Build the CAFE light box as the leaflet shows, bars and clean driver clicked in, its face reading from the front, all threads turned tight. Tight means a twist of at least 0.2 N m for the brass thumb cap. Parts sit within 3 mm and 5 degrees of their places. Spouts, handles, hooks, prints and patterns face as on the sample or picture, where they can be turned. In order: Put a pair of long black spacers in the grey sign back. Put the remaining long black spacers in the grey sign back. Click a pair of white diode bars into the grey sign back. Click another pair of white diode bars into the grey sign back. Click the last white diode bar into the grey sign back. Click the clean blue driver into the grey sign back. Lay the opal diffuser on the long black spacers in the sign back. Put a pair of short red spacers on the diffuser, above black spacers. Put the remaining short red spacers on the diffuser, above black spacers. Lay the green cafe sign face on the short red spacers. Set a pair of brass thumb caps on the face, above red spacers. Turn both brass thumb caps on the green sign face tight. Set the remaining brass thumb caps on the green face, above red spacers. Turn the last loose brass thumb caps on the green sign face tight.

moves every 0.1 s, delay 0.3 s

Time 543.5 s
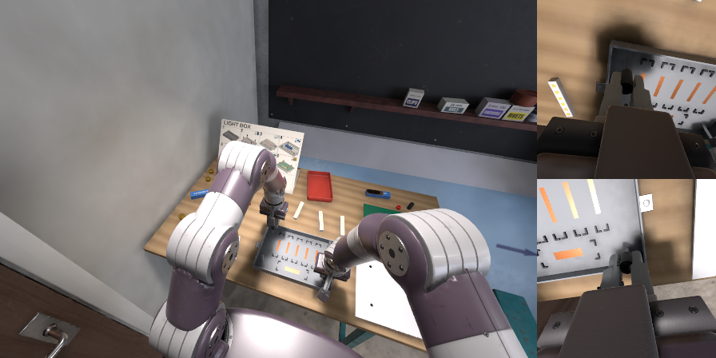C545 R549685318506598518595500469016e549567280 L505685368500600501595500468016e489573328

R499505499 L500505498
hold
hold
hold
L500499500500500500500
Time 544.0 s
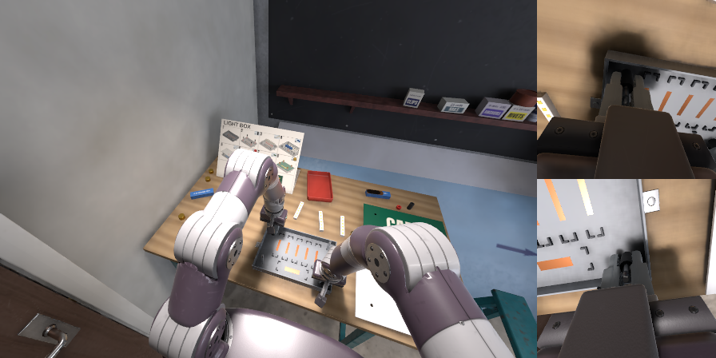C545 R548693318506598519595500469016e548573280 L505693368500600501595500468016e490578330

hold
hold
L500499499
R500500499500500500514 L500499499500500500514
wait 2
R500500499
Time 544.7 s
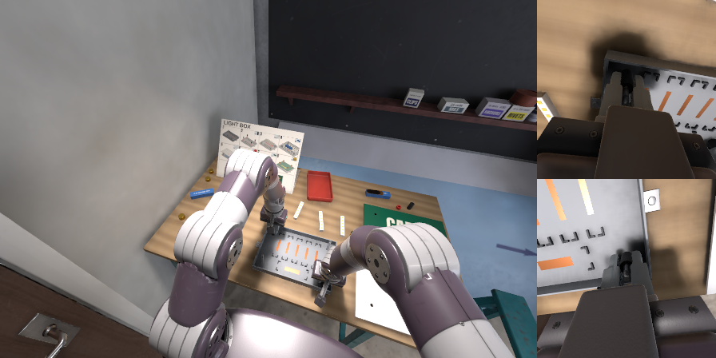C545 R548693318506598519595500469029e548573280 L506693368500600501595500468030e490578330

R500495499 L499496498
R500482499 L498487497
R501470499 L492481490
R503462499 L482482477500502500500
R513464499 L473488466500503500500
R532476499499501500500 L468494462500505500500
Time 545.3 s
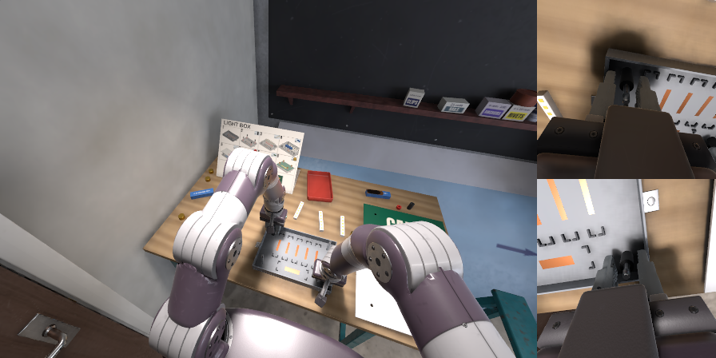C545 R548688318506598519595500469030e549567279 L505689367501600501595500468030e489574328

R549490500 L464498463499506500500
R556499500498502500500 L461499468499507501500
R557503500497503501500 L457499472500507501500
R557503499497504501500 L454499476500506501500
R558503499497504501500 L452499479500506501500
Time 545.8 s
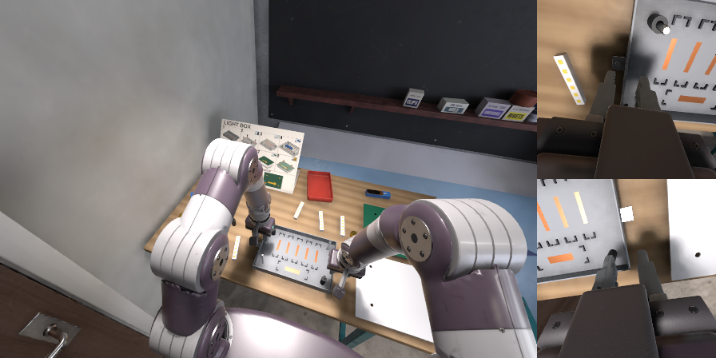C545 R563676319506598518595501468030e560556282 L489685351501600501592499460030e479564321

R559503499497504501500 L451499482499505501500
R559504498497504501500 L456499485499504501500
R558505498497504501500 L465500490
R557505499496504501500 L477500494500501501500
R558505499496504500500 L489500497
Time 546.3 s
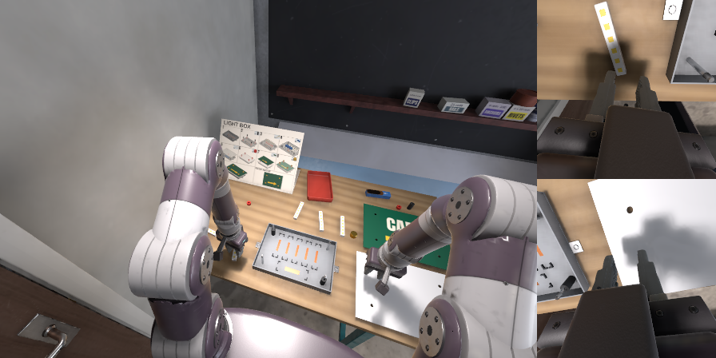C545 R592679318503599512592502462030e580559286 L465685340501600501587500451030e463561318

R558505499496504500500
R557505498497504500500 L499499499
R557505498497504500500
R557504499497504500500
R557504499497503500500
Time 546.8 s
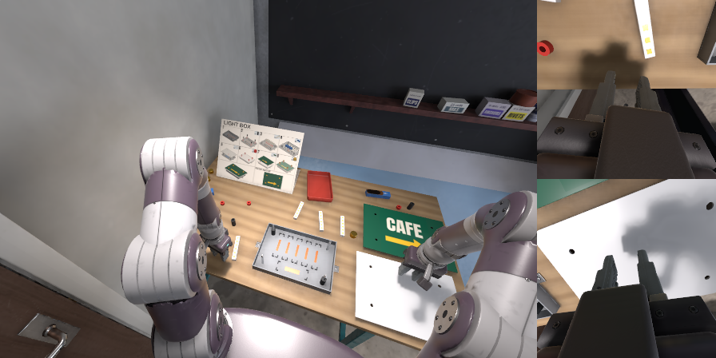C545 R622682318501600505589501455030e597568286 L457685337500600501586500450030e459561317

R556504499498502500500
R552504499
R541503500499501499500
R527502500
R513500499
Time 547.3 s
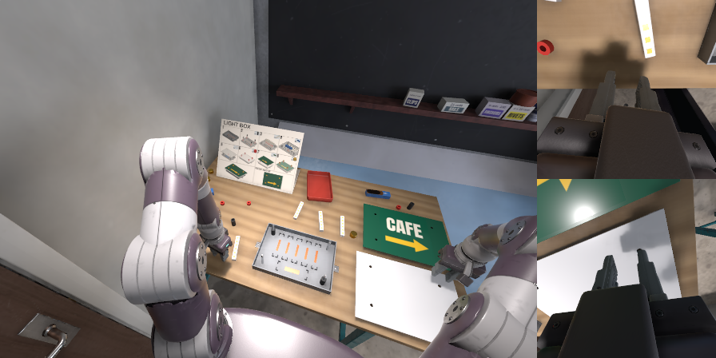C545 R650684318499600501587501451030e611583284 L457685337500600501586501450030e459561317

hold
hold
hold
B502500501
B509498505
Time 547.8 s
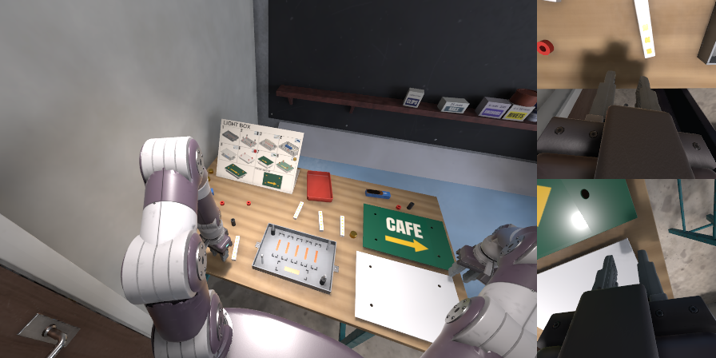C545 R660685318500600500587500450030e614588284 L457685337500600501586501450030e459561317

B521496510
B535494516
B546493521
B554492526
B559491529
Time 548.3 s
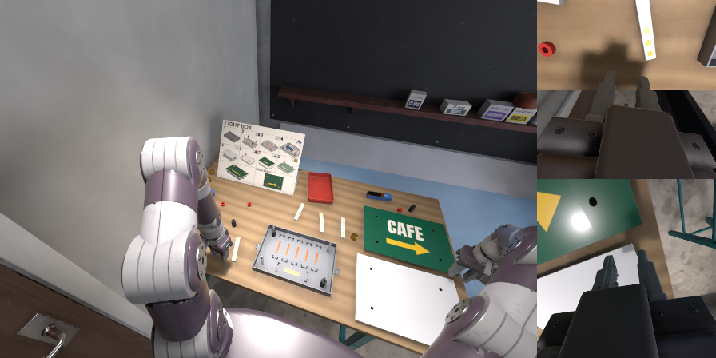C545 R661684319500600500587500450030e616588289 L457685339500600501586501450030e461561321

B562490530
B562490530
R499499499 B558491528
B552492525
B543494520
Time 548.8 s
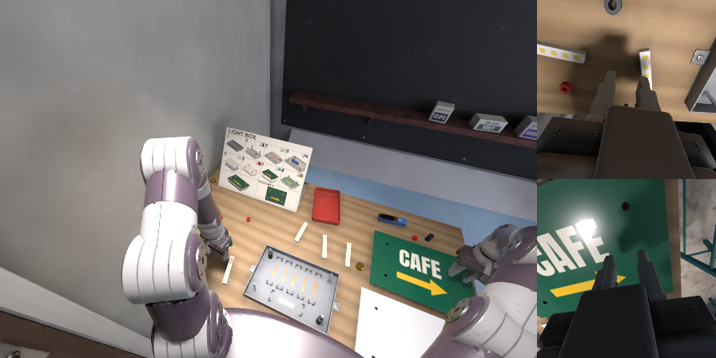C545 R660685318500600500587500450030e615588288 L457685338500600501586501450030e460561320

B532495515
B520497510
hold
hold
hold
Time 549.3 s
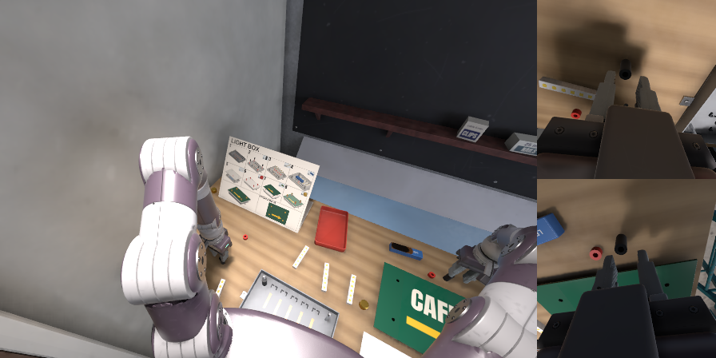C545 R660685317500600499587500450030e614588283 L456685336500600501586501450030e458561316

hold
hold
hold
hold
hold
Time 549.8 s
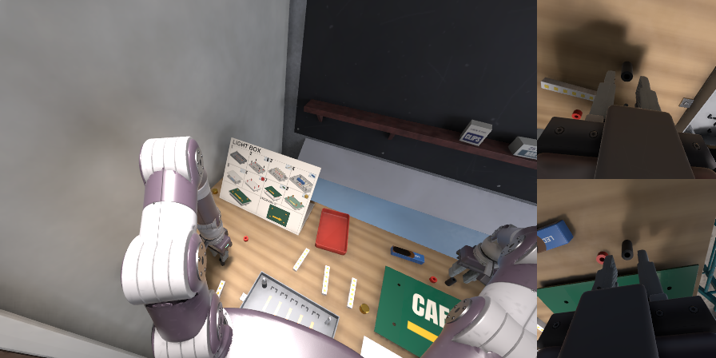C545 R660685318500600500587500450030e614588285 L457685338500600501586501450030e459561318

R498503496500500500503 L498504496500500500503
R498508494 L497509494
R498510495 L498510495
R499508497 L499509497
R499510499 L499510499
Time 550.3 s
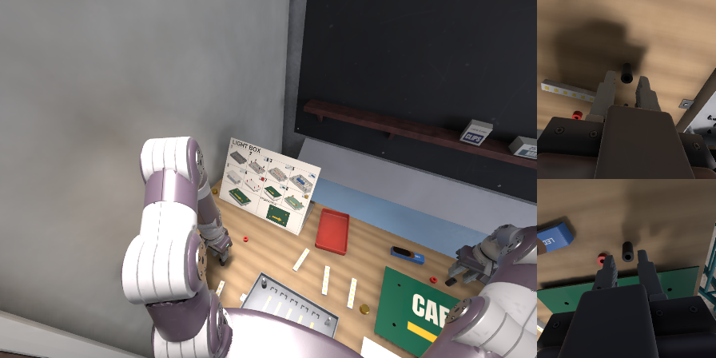C545 R660686317500600500587500450033e615589284 L457686337500600501586501450033e459562318

R499512499 L499512499
R499510499 L500511499
R500506499 L500507499
hold
L499500500
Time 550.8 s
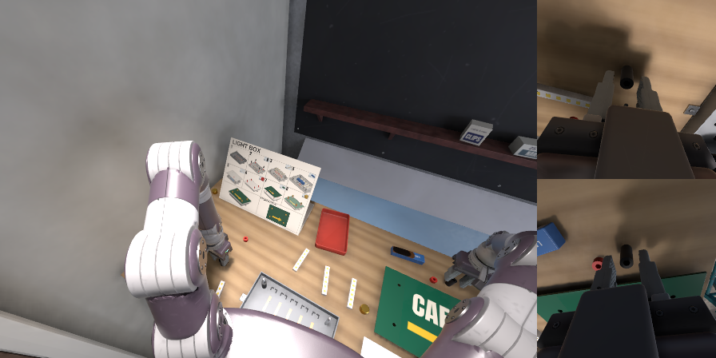C545 R660692316500600499587500450033e616592285 L456692336500600501586501450033e458567322

hold
hold
R499499500500500500479 L499500499500500500479
hold
hold
R499499499
